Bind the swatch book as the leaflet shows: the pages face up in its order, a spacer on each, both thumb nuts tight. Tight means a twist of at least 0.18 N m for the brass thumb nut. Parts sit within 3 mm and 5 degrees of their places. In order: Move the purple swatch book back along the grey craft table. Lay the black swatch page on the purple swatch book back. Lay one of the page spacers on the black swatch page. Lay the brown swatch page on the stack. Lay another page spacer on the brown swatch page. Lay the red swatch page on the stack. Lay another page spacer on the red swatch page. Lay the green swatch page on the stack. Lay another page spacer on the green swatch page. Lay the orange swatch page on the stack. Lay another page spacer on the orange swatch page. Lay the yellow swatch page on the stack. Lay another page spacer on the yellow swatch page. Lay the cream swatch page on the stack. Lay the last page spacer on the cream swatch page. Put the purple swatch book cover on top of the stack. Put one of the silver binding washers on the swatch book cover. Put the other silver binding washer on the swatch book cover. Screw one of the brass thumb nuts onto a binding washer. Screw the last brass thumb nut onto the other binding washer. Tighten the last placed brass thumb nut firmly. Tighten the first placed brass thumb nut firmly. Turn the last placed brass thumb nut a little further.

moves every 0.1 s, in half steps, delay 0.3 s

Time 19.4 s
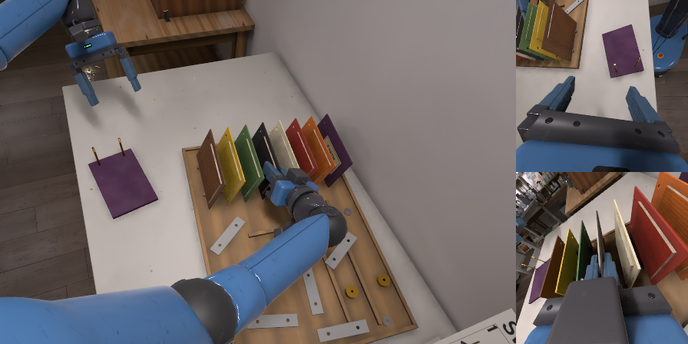C554 R526669378463539584591534524011e493614280 L437653410538579452408533480094e387598363

R529418508 L490510499494488492500
R529414508500502500500 L490512499493484489500
R521426507497502508500 L487512500493484489500
R507444505496498518500 L487512500493484489500
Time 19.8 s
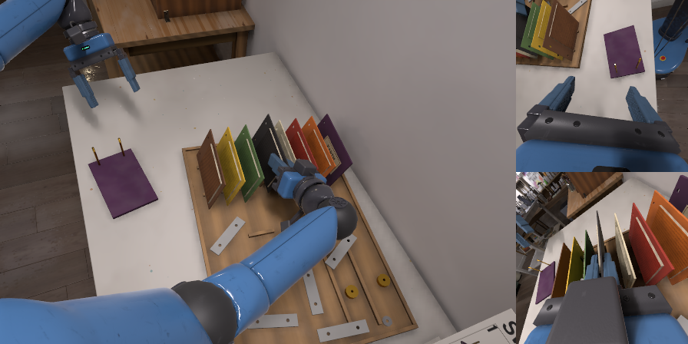C554 R530657380463539584591535524011e493614279 L436654410544576452410536474094e385600363

R486460504494498528500 L489512500494484487500
R467472503492500533500 L488514498493484489500
R442484503492500535500 L488512498493484489500
R422492504494498536500 L485512499493484489500
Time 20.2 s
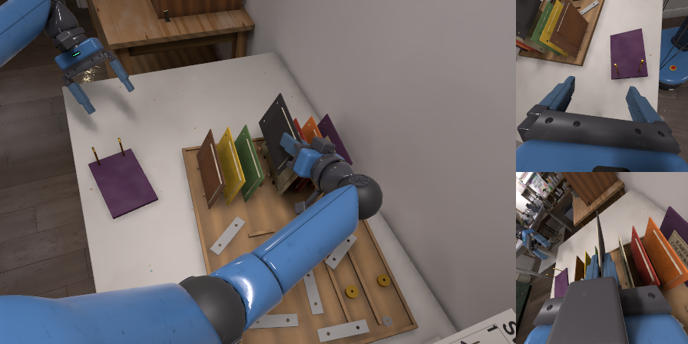C554 R532645381459538583587543523011e495613280 L433657410555570454417541463094e381602361

R406500509494500536500 L485512499493484489500
R399508511492500533500 L487512500493484489500
R396516506491498531500 L487512500493484489500
R396520499489496526500 L487512500493484489500
